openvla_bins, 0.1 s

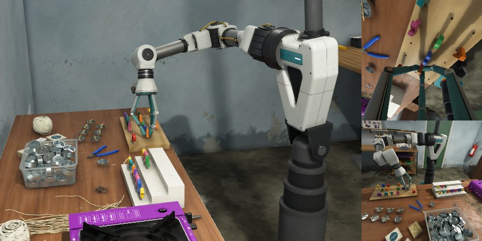R -122 46 1778, 5 100 -3, 98 -4 20, 4, tips 0 -14 199, 5 3 199, -4 4 199. Base. Camera 647, 0 -95 -31

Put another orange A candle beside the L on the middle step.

128 127 128 128 128 128 0 128 128 128 128 128 128 128 128 128 128 128 128
